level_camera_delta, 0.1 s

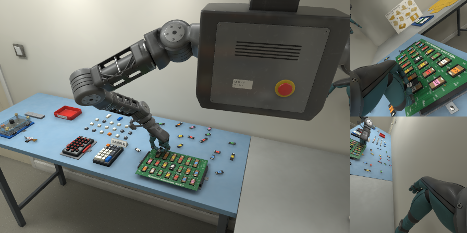R 693 496 941, 1 100 1, -60 0 80, 96, tips 15 -12 123, 21 106 124, 4 106 125, -13 107 122. L -62 769 943, 0 100 0, -94 0 34, 4, tips 18 -33 106, 18 -60 108, 7 -44 66, -10 -42 59. Base. Camera 803, 1 52 85, 100 -1 0

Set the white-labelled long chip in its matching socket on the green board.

R500500500 L499504501500498500497t500498499i500503498m500500500r500500501
